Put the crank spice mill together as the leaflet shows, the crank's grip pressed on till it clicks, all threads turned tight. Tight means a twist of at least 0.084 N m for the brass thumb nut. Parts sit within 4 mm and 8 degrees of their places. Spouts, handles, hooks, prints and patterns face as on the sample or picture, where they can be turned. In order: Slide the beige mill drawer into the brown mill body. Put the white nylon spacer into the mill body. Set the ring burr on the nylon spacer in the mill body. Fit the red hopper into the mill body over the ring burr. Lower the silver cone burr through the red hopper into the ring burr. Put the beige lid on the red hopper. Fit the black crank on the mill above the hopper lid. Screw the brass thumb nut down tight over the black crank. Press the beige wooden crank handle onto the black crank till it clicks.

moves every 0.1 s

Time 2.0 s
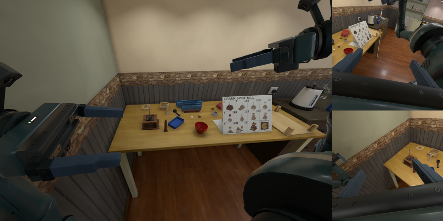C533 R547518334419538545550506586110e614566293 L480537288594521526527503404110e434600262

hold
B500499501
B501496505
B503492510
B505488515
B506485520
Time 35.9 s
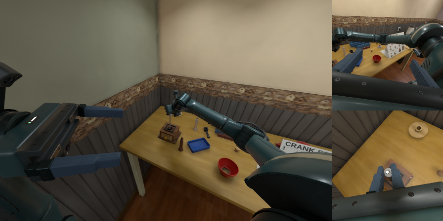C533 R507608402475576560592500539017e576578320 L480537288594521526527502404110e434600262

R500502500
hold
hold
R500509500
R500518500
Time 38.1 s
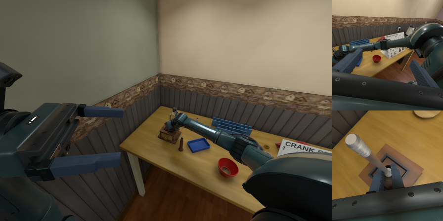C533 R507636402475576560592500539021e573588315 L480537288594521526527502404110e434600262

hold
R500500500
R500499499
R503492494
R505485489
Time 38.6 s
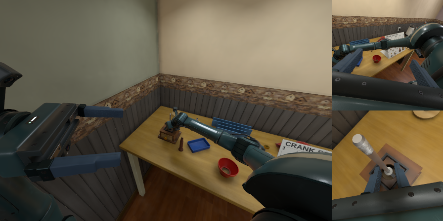C533 R508634400475576560592500539031e574588315 L480537288594521526527502404110e434600262

R507485488500502500500
R508489490501504500500
R519492489502511501500
R534493486502519501500
R551495483503527501500
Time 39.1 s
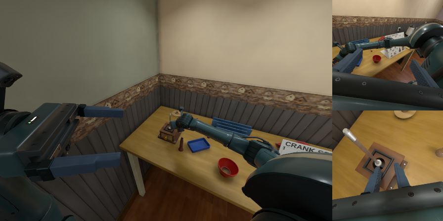C533 R519629394487574566598500520031e583587311 L480537288594521526526502404110e434600262

R563498482504532500535
R569501483504534500500e533481490
R571503485505534500500e533462501
R574506488505534499500e526461504
R574509488504534498500e518474500
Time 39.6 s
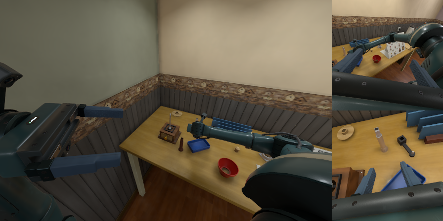C532 R556630385529568568592500460062e599576306 L480538288594521526527502404110e434600262

R572511488503533498500e512487496
R572512487503532498500
R571514485502530497500
R569514483502528497500
R567514481502526497500
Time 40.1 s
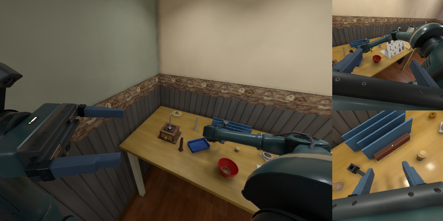C533 R593637377564562545558500418066e604573303 L480538288594521526527502404110e434600262

R567513479502524497500
R565513476501522497500
R565512474501520497500
R562511472501518498500
R560510471500517498500
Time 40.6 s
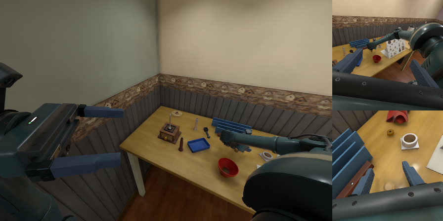C533 R627643363579558519524500403066e610569298 L480538288594521526527502404110e434600262

R553509472500515498500
R544507476500512499500
R532505482500509499500
R520504489500507499500
R509503495
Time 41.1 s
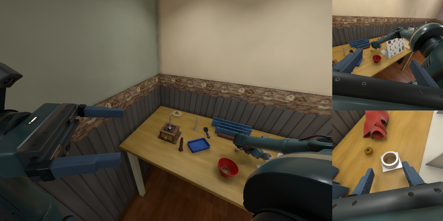C533 R645646354583556505506500400066e613567295 L480538288594521526527502404110e434600262

hold
hold
hold
R508501498
R517503496
R521506497
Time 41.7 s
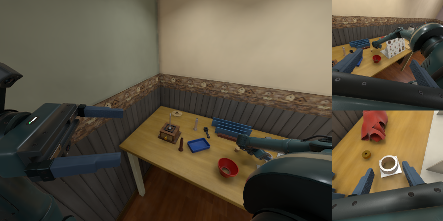C533 R650647353583556505505500400066e613567294 L480538288594521526527502404110e434600262

R520510499
R514510501
R510507501
hold
hold
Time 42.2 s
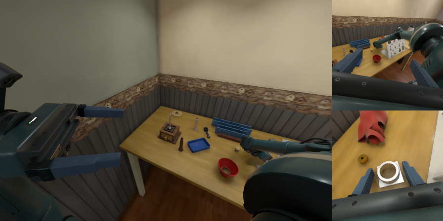C533 R655650353583556505506500400066e612569294 L480538288594521526527502404110e434600262

R500500500
R500500500500500500471
hold
R500500500
hold
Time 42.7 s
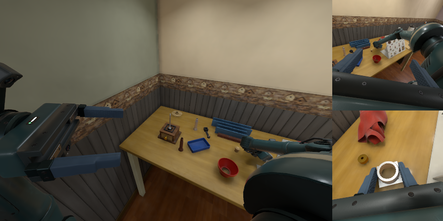C533 R655650353583556505506500400049e612569294 L480538288594521526527502404110e434600262

hold
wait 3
R498496502500499500500
R493492504500497500500
R482486510500496500500
R469482516500494500500
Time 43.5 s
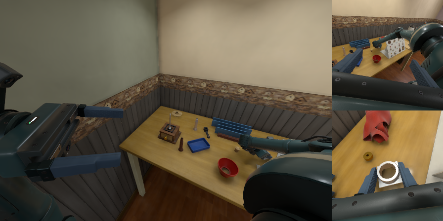C533 R650646356582556508510500401048e613567294 L480538288594521526527502404110e434600262

R457478522500492500500
R451476524500491499500
R447474526500492499500
R445475526500492500500
R445475525500492500500e488505514
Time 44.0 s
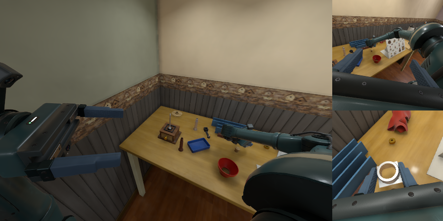C533 R623634369580556520525499403048e610568298 L480538288594521526527502404110e434600262

R446475524501491500500
R445475524501491500500
R444475523500491500500e480507519
R445476522500492500500e478499523
R443475522500491500500e476490527
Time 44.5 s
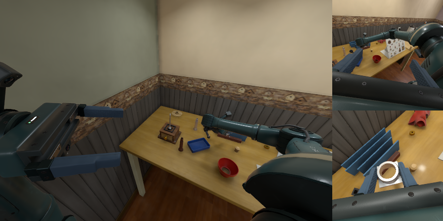C533 R594621381576556533540500408048e601570308 L480537288594521526527502404110e434600262

R444475520500491500500e475485528
R444474520500491500500e473480528
R443474519500491500500e470478527
R443474519501490500500e467476526
R442475517501489500500e467472523
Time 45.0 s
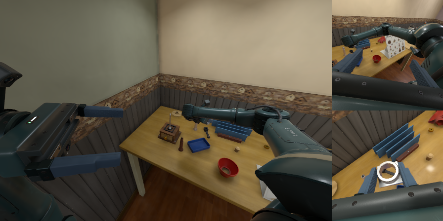C533 R564608392569556546555500417048e586560322 L480537288594521526527502404110e434600262

R441474516500489500500e464473521
R441475515500489500500e463482517
R440477514500489500500e461485514
R439479512500488500500e462485511
R438480510501486500500e465488508
